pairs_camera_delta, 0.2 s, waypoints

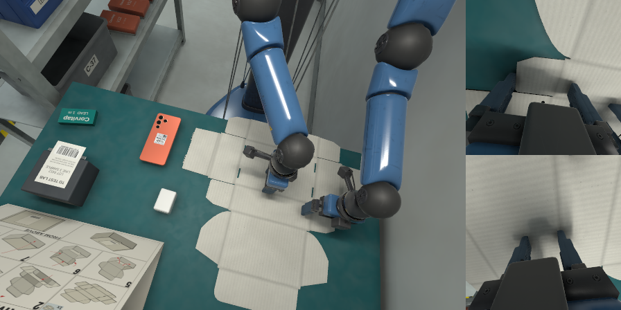R 108 77 710, -10 38 92, -22 89 -39, 49. L 254 171 686, -16 36 92, -96 -27 -7, 94. Base. Camera 687, 10 -38 -92

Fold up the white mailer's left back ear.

R: position x=+0 y=+3 z=+9 rotation rx=+0.2 ry=+0.2 rz=-0.2 grip=+1 | L: position x=-5 y=+0 z=-1 rotation rx=+0.2 ry=-1.1 rz=+0.6 | base forward=+0 left=+0 turn_left=+0.0
